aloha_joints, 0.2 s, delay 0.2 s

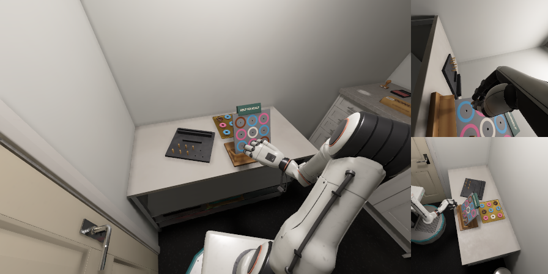R joints 30 33 124 -57 -97 11, 604 0 147, 77 35 -54, -2 85 52, 0, tips 22 56 177, 34 75 178, 9 76 178, -14 58 85, -30 57 77. Torso joints 529. Base. Head 8 45. Camera 22 166 799, 71 10 -70, 13 -99 0
[0.527, 0.568, 2.170, -0.986, -1.699, 0.197, 0.00, 0.022, 0.056, 0.177, 0.034, 0.075, 0.178, 0.009, 0.076, 0.178, -0.014, 0.058, 0.085, -0.030, 0.057, 0.077, 0.529, 0.000, 0.000, 0.000, 0.135, 0.777]

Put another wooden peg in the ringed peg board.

[0.514, 0.653, 2.144, -0.884, -1.735, 0.091, 0.00, 0.022, 0.061, 0.176, 0.033, 0.072, 0.177, 0.009, 0.073, 0.177, -0.014, 0.058, 0.085, -0.030, 0.057, 0.077, 0.529, 0.000, 0.000, 0.000, 0.135, 0.777]
